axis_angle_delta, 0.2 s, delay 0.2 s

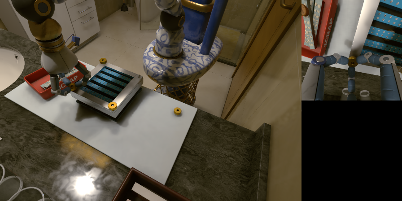R 588 -9 83, 1 -1 -100, 6 100 0, 20, tips 0 -17 132, 19 9 132, -14 8 132. Camera 722 415 481, -51 -39 -77, -65 76 4

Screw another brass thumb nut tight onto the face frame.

position: -0.1 0.1 0.0; rotation: 0.01 0.00 -1.00 55.6; gripper: 0.5; thumb: 0.0 0.7 -0.4; index: -1.2 -0.5 -0.7; middle: 1.1 -0.6 -0.8
